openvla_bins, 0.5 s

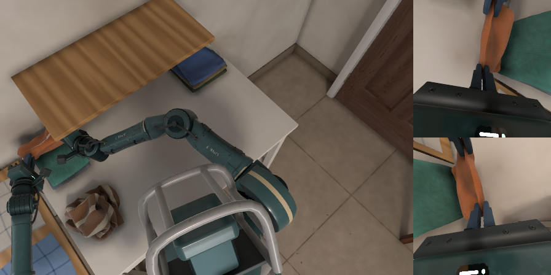R -520 -5 1069, -83 -22 51, -25 -67 -70, 8. L -609 72 1038, -32 -61 72, 26 68 69, 5. Base. Camera 1891, 1 -43 -90

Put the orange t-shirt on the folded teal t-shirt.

145 155 140 105 146 120 19 144 154 140 106 147 118 5 128 128 128
